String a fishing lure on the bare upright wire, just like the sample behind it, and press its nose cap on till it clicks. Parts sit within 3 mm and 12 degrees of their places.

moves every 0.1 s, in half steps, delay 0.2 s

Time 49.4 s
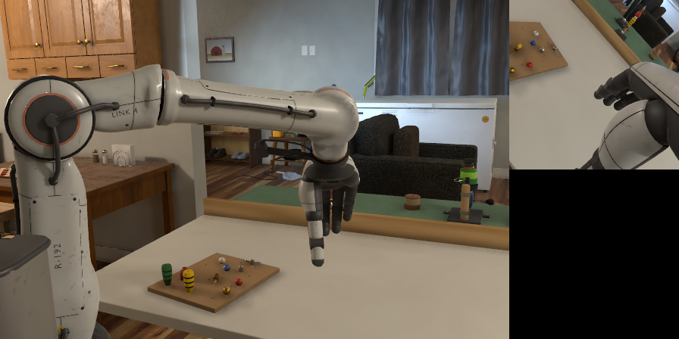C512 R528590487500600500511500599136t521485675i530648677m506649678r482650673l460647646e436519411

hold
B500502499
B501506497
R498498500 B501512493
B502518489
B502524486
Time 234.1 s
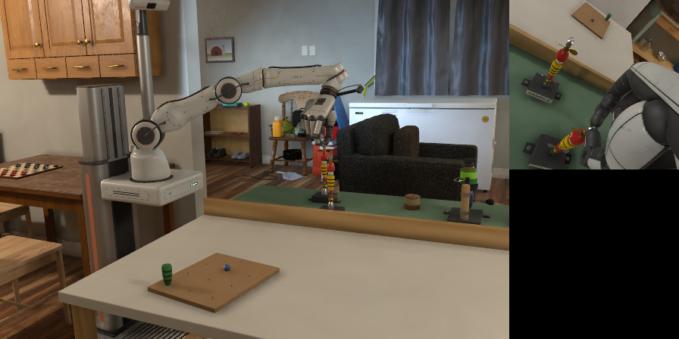C512 R560584722501600500439500421000t524552654i526578656m509564589r486561579l469559572e473532748

R498522502
R498524502
R498526504
R498528504
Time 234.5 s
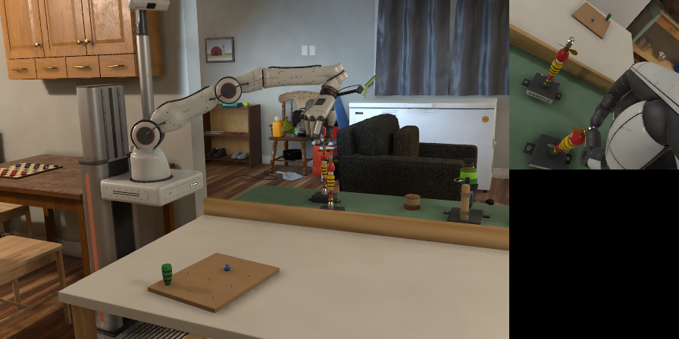C512 R560585722501600499439500421000t524552654i526578656m509564589r486561579l469559572e473531748

R498524504
R498516502
R498506500
R498498500
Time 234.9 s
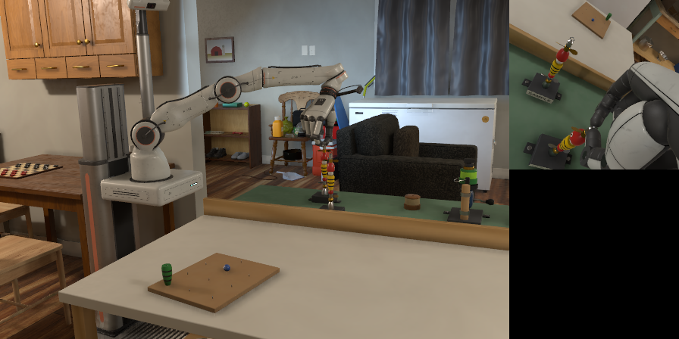C512 R560585722502600499439501421000t524552654i526578656m509564589r486561579l469559572e473531748

R498492500
hold
hold
hold
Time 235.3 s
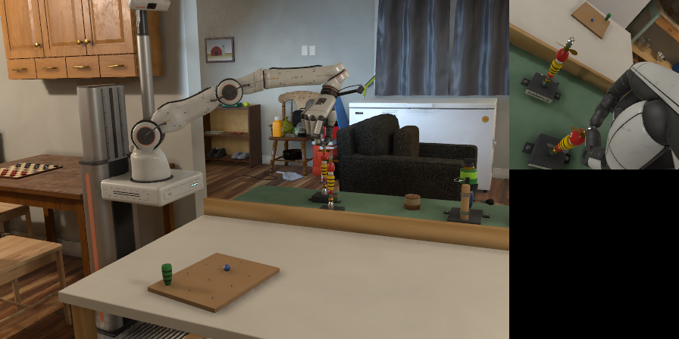C512 R560584722500600500439500421000t524553656i526579657m509564589r486561579l469559572e474533748

Rt501507496i501492496
R496496500t500500499i500499500
R496490500500496500500t500499500i500501500
R496482500500492500500t500498500i500502500
R490472504t500497500i500503499
R482464508500496500500t500494500i499507500m500498506r500498505l501498504
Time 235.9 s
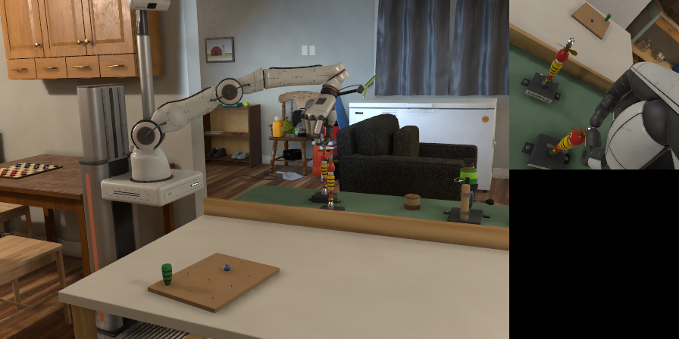C512 R560584722500600500440500420000t524553655i526579658m509564589r486561579l469559572e473532748

R470452518500490500500t500490499i498511499m500497510l500498504
R458444526500482500500m500497511r500496506l501497508
R448444534500478500500t500495500m500500509r500498507l500499505
R446452536500480500500t500499500i500501500m499501506r500499506l500500505
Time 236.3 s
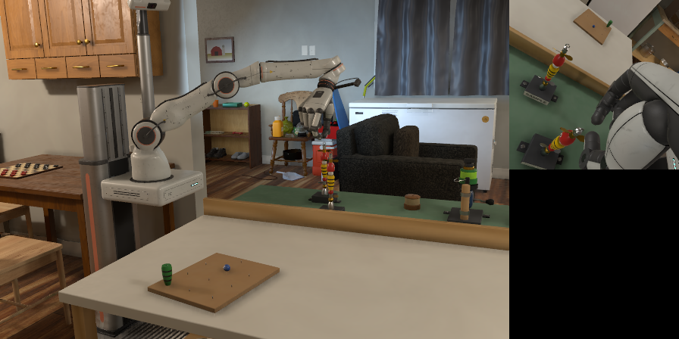C512 R558578723500600500443500418003t524548655i525584657m509563592r486560582l469558574e469524749

R454464530500488500500m500500503r500500506l501500502
R466474520m500500502r500500503l501500502
R482488510r500500503l501500502
Rl500500502
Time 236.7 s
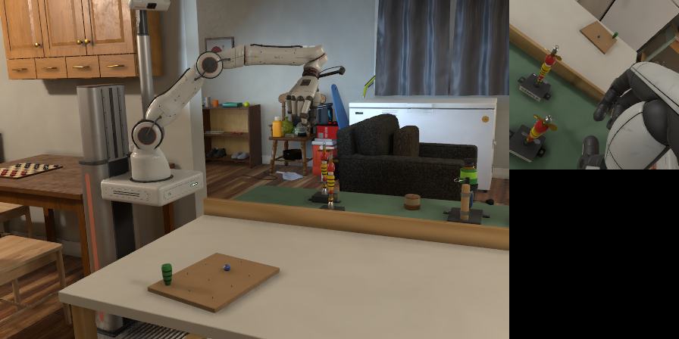C512 R547566731501600500457500410013t524542655i525591657m509562604r486557591l469557581e454506752

Rl500499502
hold
hold
hold
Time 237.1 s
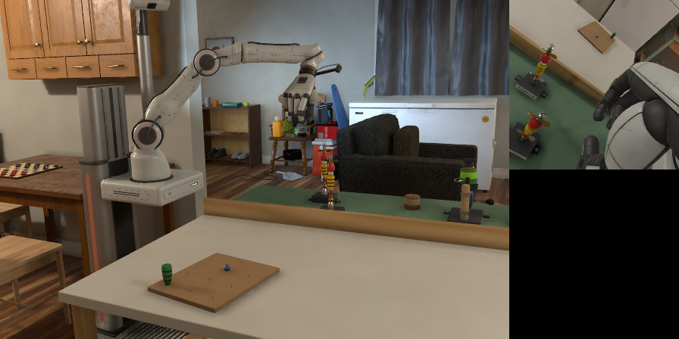C512 R545565733500600500457500410013t524542655i525591657m509561605r486557594l469556584e453505752

hold
hold
hold
hold
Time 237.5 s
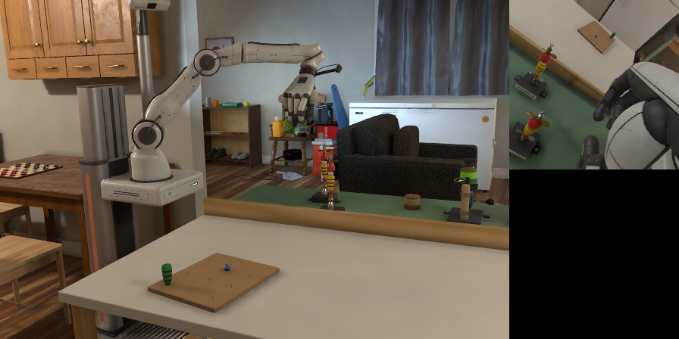C512 R545565733500600500456500410013t524542655i525591657m509561605r486557594l469555584e453505752

hold
hold
hold
hold
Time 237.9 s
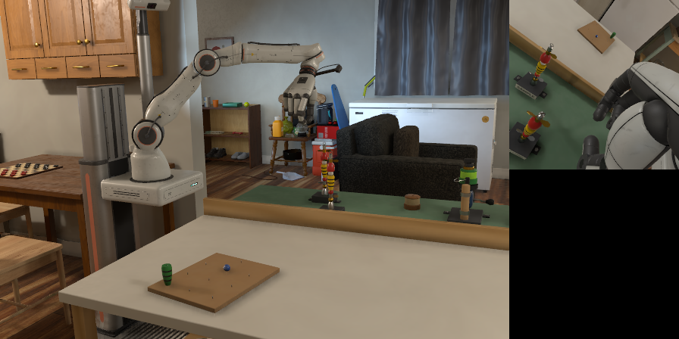C512 R545565733500600500456500410013t524542655i525591657m509561605r486557594l469555584e453505752

done
